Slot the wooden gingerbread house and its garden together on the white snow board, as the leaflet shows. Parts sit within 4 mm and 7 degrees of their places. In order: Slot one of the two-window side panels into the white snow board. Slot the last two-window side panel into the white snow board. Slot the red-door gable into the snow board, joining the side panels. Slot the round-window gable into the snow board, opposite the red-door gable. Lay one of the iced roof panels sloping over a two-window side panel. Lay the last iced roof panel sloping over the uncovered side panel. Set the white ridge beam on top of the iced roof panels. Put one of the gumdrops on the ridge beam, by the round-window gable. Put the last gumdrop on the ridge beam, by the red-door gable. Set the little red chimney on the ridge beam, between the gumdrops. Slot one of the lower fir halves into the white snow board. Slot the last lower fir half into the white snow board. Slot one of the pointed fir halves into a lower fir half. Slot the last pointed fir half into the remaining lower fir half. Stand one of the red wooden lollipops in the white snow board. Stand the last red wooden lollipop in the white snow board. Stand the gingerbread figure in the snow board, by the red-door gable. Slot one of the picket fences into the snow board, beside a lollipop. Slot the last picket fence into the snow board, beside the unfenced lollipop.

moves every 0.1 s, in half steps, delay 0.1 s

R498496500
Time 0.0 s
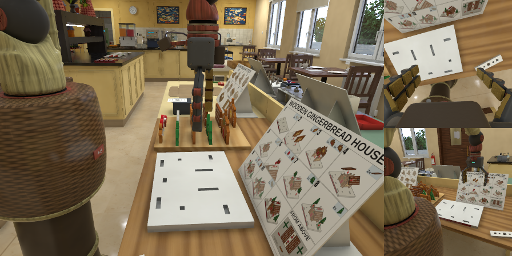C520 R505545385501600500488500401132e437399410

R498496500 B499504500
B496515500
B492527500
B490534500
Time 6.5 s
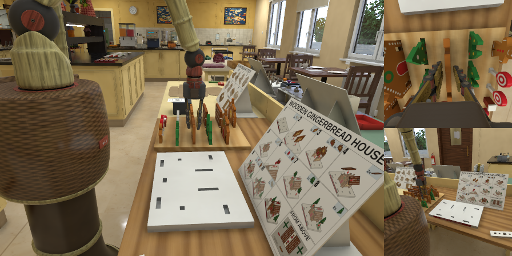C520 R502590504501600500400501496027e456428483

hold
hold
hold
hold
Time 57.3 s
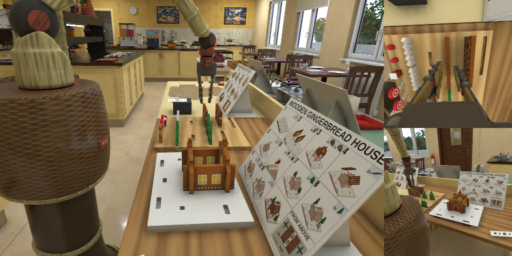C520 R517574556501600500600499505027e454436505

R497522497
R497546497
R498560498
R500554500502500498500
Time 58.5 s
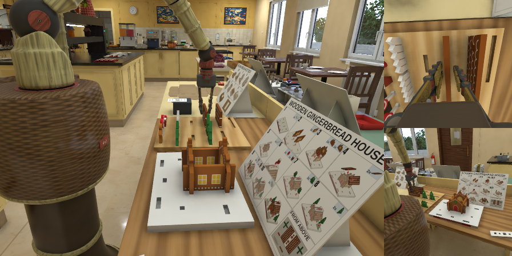C520 R517588556501600500600499505023e457445507

hold
hold
hold
hold
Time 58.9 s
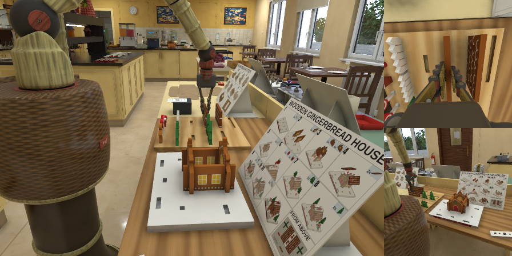C520 R517588556501600500600499505012e457445507

hold
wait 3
R498494498
R497494497
hold
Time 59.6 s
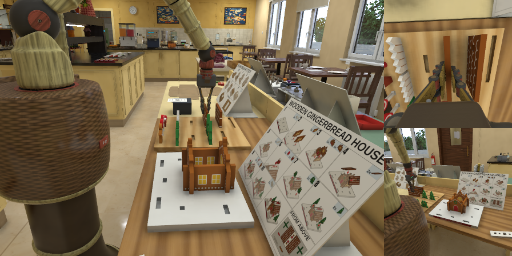C520 R517588556501600500600499505011e457445507

R497494497
hold
hold
R498462498
R497426497
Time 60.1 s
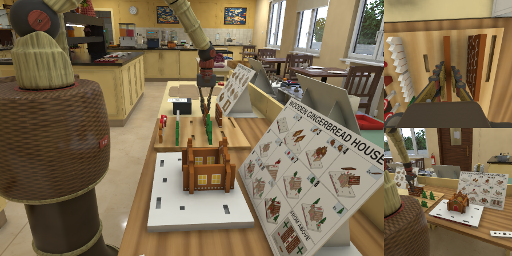C520 R517587555501600500600499505011e456443507

R496398491502502502500
R496392482503506503500
R498394466506512507500
R496404446508518510500
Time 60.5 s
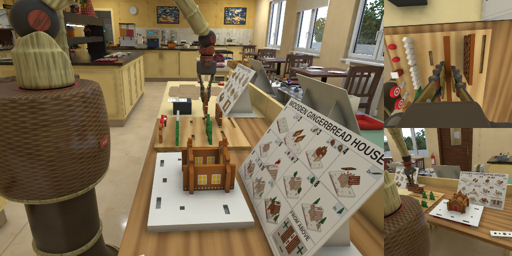C520 R517566553500600502600500502011e451428499

R496426427511522514500
R495446413512526518500
R493468407515530519500
R493484407514530517500
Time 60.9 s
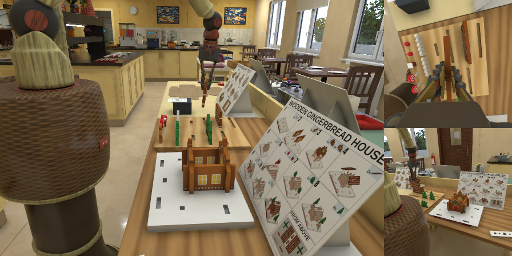C520 R516553539492599511599509487011e450419488

R491494408514530517500
R491498408514530517500
R493500407514528517500
R493502407514528517500
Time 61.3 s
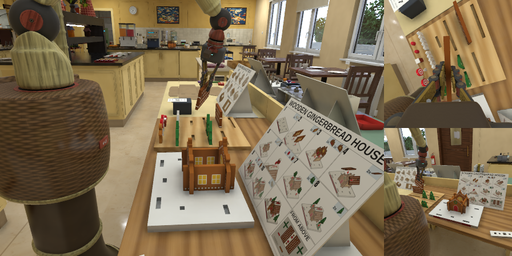C520 R515552516483595527590526465011e453415470

R494500409514530517500
R491500408514528517500
R491502408514528517500
R494502409514530517500
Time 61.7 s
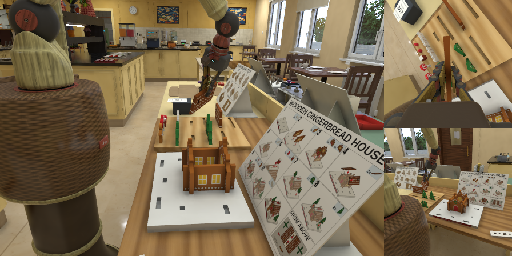C520 R514553496478588542576542451011e456416455

R494502409514530517500
R494502409514528515500
R494502409514528515500
R493500407512528518500
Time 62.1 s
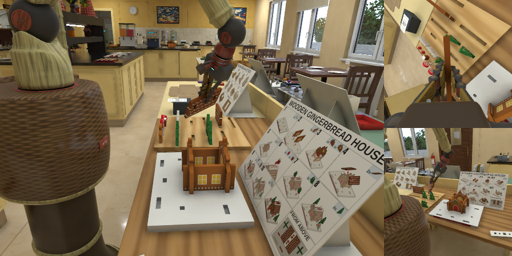C520 R513554476479580556558557441011e459420439

R493500407514528517500
R494502409514528517500
R496502409514530517500
R496502409514530517500
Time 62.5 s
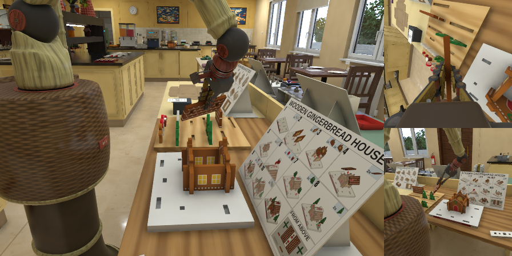C520 R512555458482572567538568438011e460423427

R494502409514528515500
R494508411514528515500
R495528423511524514500
R495550440509520512500
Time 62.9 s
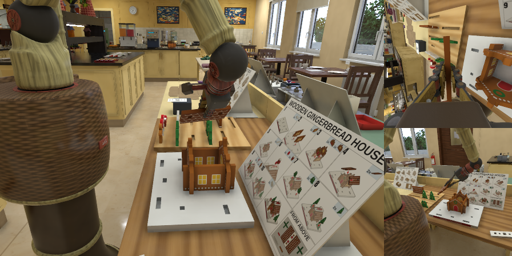C520 R511558436491561579513579440011e461433407

R497562468506512507500
R498562490
R498542498
R497520497
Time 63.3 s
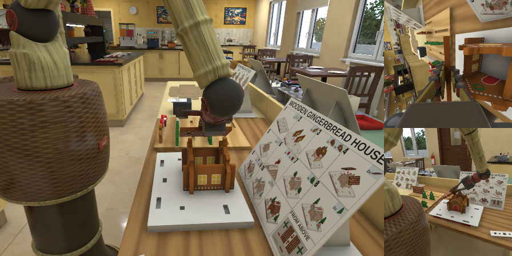C520 R511571429494557582505582443011e464444401

R499504496
hold
hold
hold
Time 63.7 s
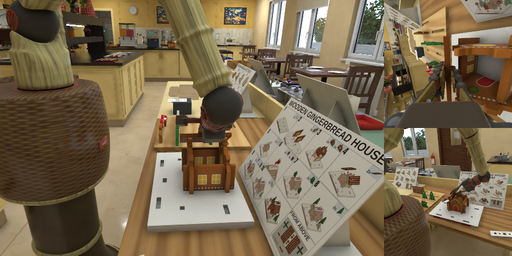C520 R511573428494558581505582443011e464445400

hold
hold
R499498504
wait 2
R497496503
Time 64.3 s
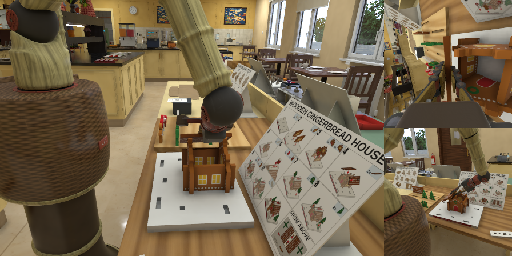C520 R511573429494558581505582443011e465445400

hold
Re515504493
R498500500
R500504500
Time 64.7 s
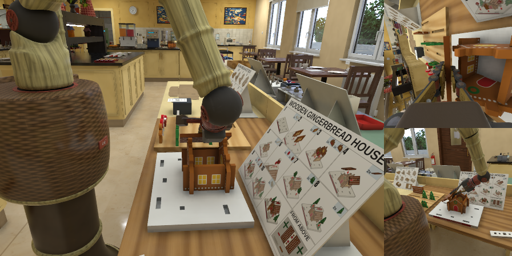C520 R511573429494558581505582442011e465445400

R500504498
R498504498
R497504497
R497504497
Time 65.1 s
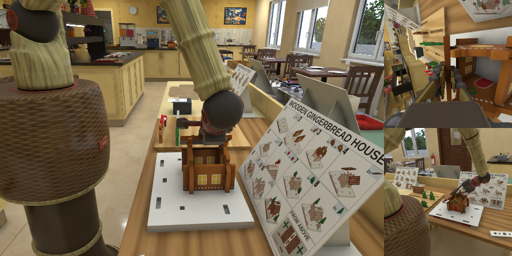C520 R511575428494558582505582443011e466446399

hold
hold
hold
R499504496
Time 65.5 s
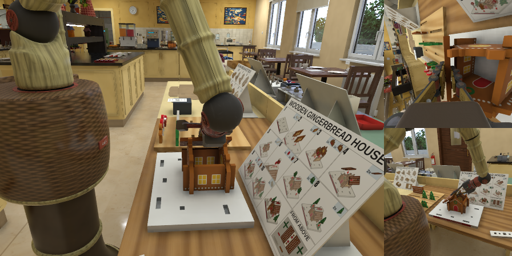C520 R511576427494558581505582443011e466447399

R500512492
R499510494
R498502498
hold
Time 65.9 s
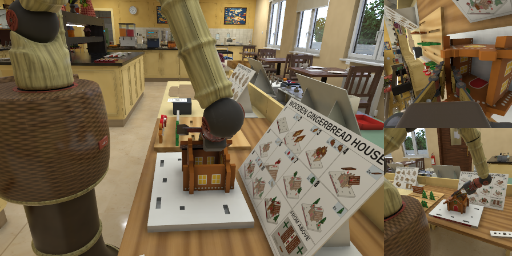C520 R512578426494558582505582443011e466449398

hold
R498496502500500500511
hold
hold
hold
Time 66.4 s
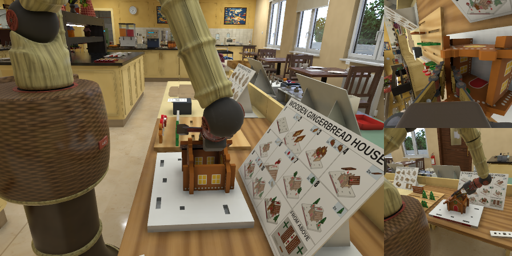C520 R512578426494558581505582442012e466449398

hold
hold
hold
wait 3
R498484484
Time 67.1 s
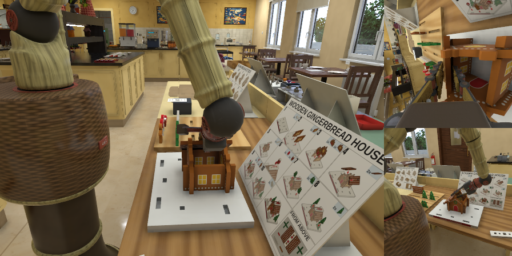C520 R512578426494558581505582443022e466449398

R501472467
R503462458
R500456463
R502432483498502500500
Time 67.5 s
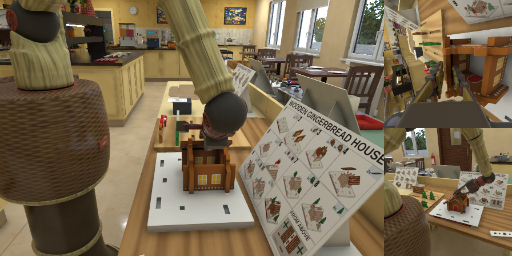C520 R512572419494558581505582443022e463446395

R503416514497504503505
R506434556492514508500
R512466588487524513500
R514488599485528514500
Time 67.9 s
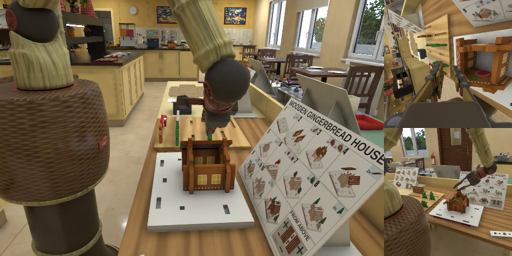C520 R513558425498561579497579439022e459431404

R516498597485528514500
R514502597485530514500
R514500597485530514500
R511500596485530514500
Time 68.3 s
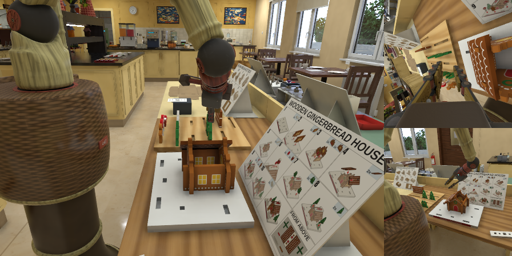C520 R517558446508571570474569433027e456421420

R513500595485530514500
R514500597485530514500
R514500597485530514500
R513500595485530514500
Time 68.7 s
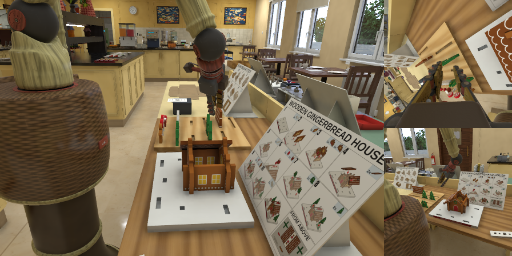C520 R521559468514580559452557434027e454415438

R513500595485528514500
R513500595485528514500
R513500593484530512500
R513500593484530512500
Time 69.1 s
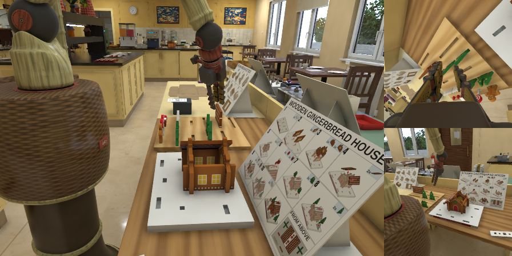C520 R524560489517588545432543440027e453412455

R510498592487528513500
R512498588487528513500
R513498583486528511500
R510498582486526511500
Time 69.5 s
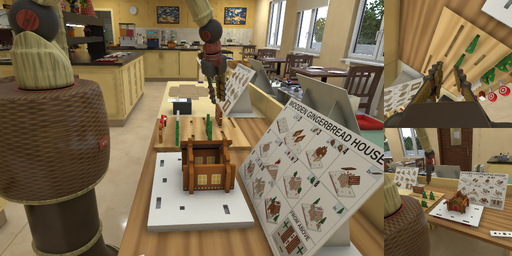C520 R527560510516594531417529452027e455412471

R511498584486526511500
R511498586486528511500
R512498590487530513500
R512498592485532514500
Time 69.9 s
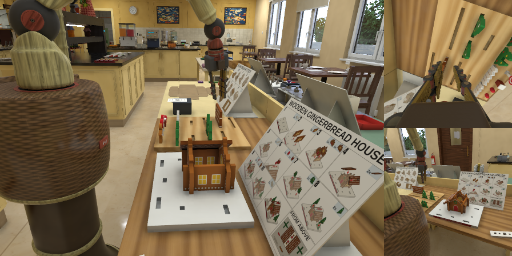C520 R530561529512598517407517467027e457418486

R513498593485530514500
R510508592486528511500
R508526582488526511500
R505546560492520508500
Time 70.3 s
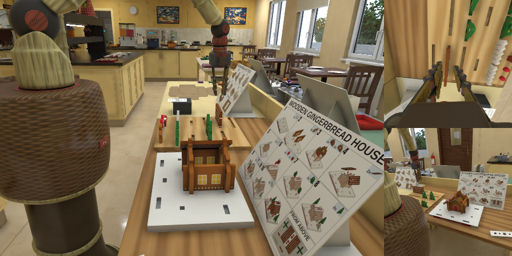C520 R533563550503600504401504487027e461433501

R503560532495512503500
R498550509
R496522499
hold
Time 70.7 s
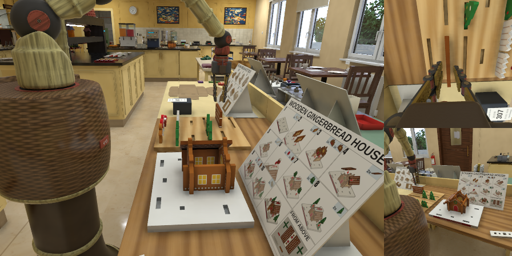C520 R534574557500600499400500495027e464443506

hold
hold
hold
R499498496
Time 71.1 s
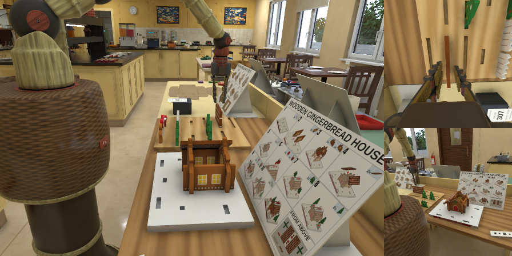C520 R534574557501600500400501495027e464443506

hold
hold
hold
hold
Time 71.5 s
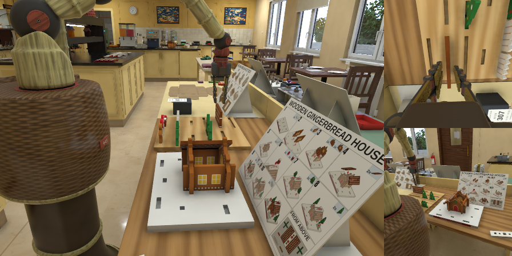C520 R534574556501600500400501495027e464443506

R497522497
R497548497
R497562495500500502500
R500552498
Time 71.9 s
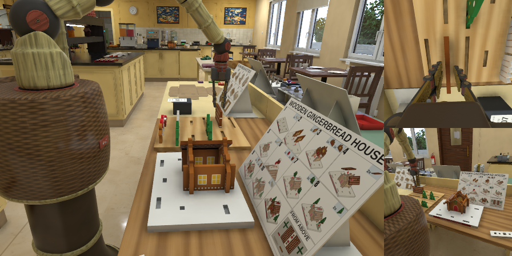C520 R535583556500600500400500495027e466449507

R495532497
R495506497
hold
R497494497502500500473
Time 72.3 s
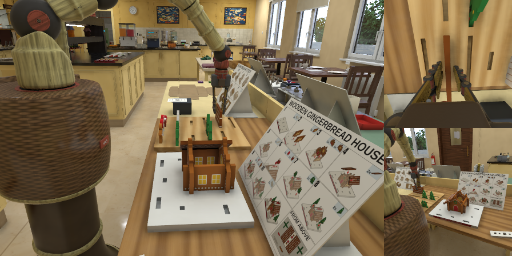C520 R534588556500600500400500495027e467451508

hold
hold
hold
R498494498
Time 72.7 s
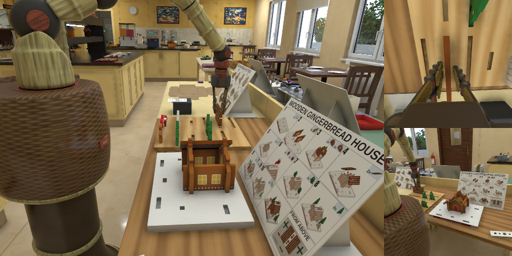C520 R534588556500600501400500495022e467452507

hold
hold
hold
hold
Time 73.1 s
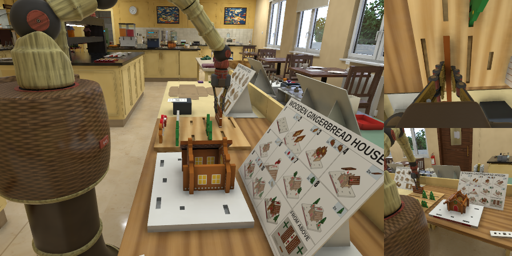C520 R534588556500600501400500495011e467451507

hold
hold
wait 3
R498492498
hold
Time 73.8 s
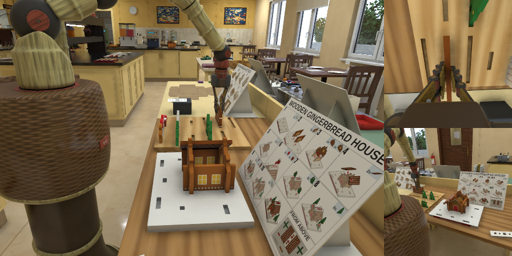C520 R534588556500600501400500495011e467451507

hold
hold
R497462497
R497426495
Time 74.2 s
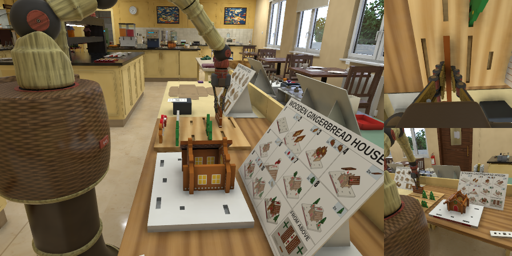C520 R534585556500600501400500495011e467449507

R495396487498496500500
R492392473495494503500
R492398455492488508500
R489412435490482510500
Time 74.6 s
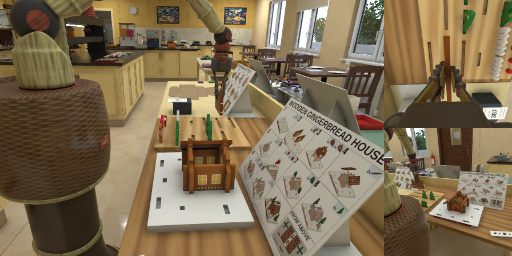C520 R533563551498600498401498490011e462435502

R487432415487476513500
R482448402483472514500
R480468394483472516500
R482478393483470516500
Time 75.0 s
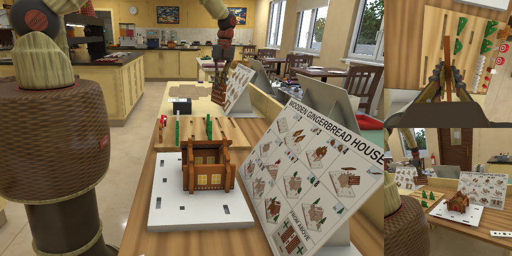C520 R530552531490599487405487472011e461426494

R482488391481470517500
R480490392481470515500
R479492390481470515500
R482488391483468514500
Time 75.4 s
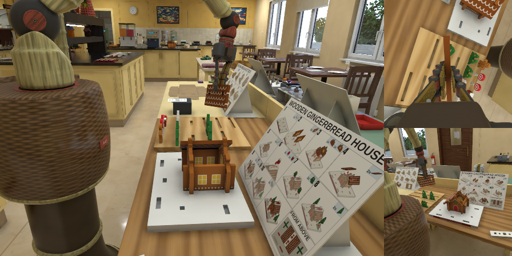C520 R527551508485594471416472454011e461423488

R481490389481468517500
R482490391481470515500
R482492391481470515500
R482490391481470515500
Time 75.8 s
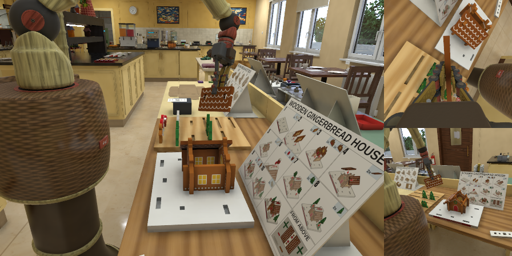C520 R523549484483588456432457441011e461420482

R482492391481470517500
R482490391483468516500
R482490391483468514500
R480490392481470515500
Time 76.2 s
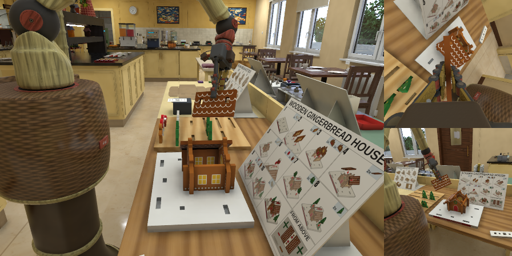C520 R520548461486580441452443433011e460417475

R482490393481470515500
R484490393483470514500
R484490391483470514500
R482492391481468515500
